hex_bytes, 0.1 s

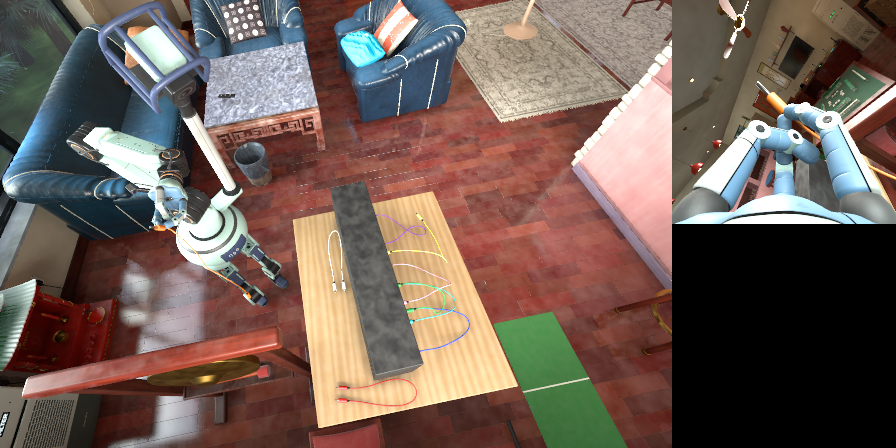R -504 619 396, 25 -15 -96, 4 99 -15, 14, tips 0 28 102, 7 4 146, -7 5 146. Base. Camera 1254, -8 86 51, 100 9 0

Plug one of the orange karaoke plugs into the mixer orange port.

800800800800800800E0180080080080080080080080080073187E77C
